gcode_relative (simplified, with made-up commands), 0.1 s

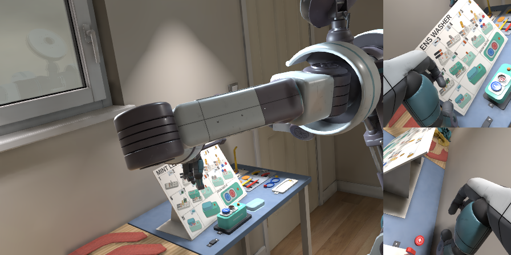R 838 -177 178, 10 2 -99, 19 98 4, 22, tips 24 29 133, 25 88 136, 9 54 93. L 508 250 219, 0 0 -100, -90 43 0, 20, tips 24 -30 133, 25 -86 135, 9 -54 93. Base. Camera -361 1078 740, 69 -68 -24, -72 -68 -14

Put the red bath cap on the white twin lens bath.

T1 G91 G1 X1.6 Y0.2 Z-7.5 A0.0 B0.0 C0.0 S21.8
T2 G91 G1 X0.0 Y0.0 Z0.0 A0.0 B0.0 C0.0 S19.6
